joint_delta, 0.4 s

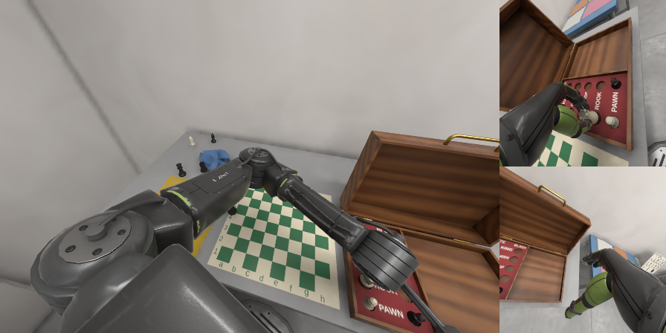R joints 106 78 -62 107 88 -98 28, 412 -396 350, 0 0 -100, 100 0 0, 96, tips 15 -12 123, 21 106 124, 4 106 125, -13 107 122, -28 104 102. L joints 75 5 -89 114 40 -86 75, 360 -126 69, 1 0 -100, -84 54 0, 18, tips 15 -28 124, 24 -60 125, 7 -62 125, -10 -42 59, -22 -41 54. Torso joints 344. Base. Head 37 43. Camera 88 47 537, 58 44 -68, 60 -80 0

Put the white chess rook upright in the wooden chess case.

L497500497499496502501485t501495499i499502500m500502499r500501501l500500500 B500500500
